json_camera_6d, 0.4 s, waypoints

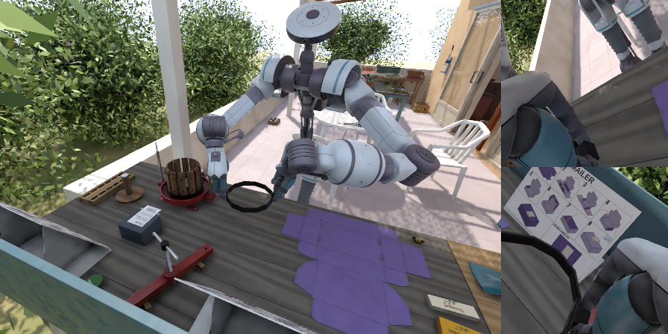R -103 97 860, 5 88 48, 0 48 -88, 7, tips 22 39 153, 24 76 155, 9 56 79. L 95 102 862, -34 82 46, -1 49 -87, 6, tips 22 -40 153, 23 -77 156, 9 -55 79. Base. Camera 743, 4 -87 -49
{"right": {"position": [-0.103, 0.097, 0.860], "rotation": [0.999, -0.048, -0.026, 0.000, 0.482, -0.876], "gripper": 0.007, "thumb": [0.022, 0.039, 0.153], "index": [0.024, 0.076, 0.155], "middle": [0.009, 0.056, 0.079]}, "left": {"position": [0.095, 0.102, 0.862], "rotation": [0.942, 0.299, 0.154, -0.011, 0.486, -0.874], "gripper": 0.006, "thumb": [0.022, -0.040, 0.153], "index": [0.023, -0.077, 0.156], "middle": [0.009, -0.055, 0.079]}, "base": [0.000, 0.000, 0.000]}

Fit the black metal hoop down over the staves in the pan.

{"right": {"position": [-0.187, 0.028, 0.867], "rotation": [0.941, -0.209, 0.267, 0.336, 0.469, -0.817], "gripper": 0.000, "thumb": [0.025, 0.074, 0.138], "index": [0.031, 0.041, 0.139], "middle": [0.009, 0.055, 0.080]}, "left": {"position": [0.001, -0.002, 0.929], "rotation": [0.886, 0.138, 0.443, 0.332, 0.478, -0.814], "gripper": 0.000, "thumb": [0.026, -0.076, 0.138], "index": [0.031, -0.039, 0.138], "middle": [0.009, -0.055, 0.079]}, "base": [0.000, 0.000, 0.000]}
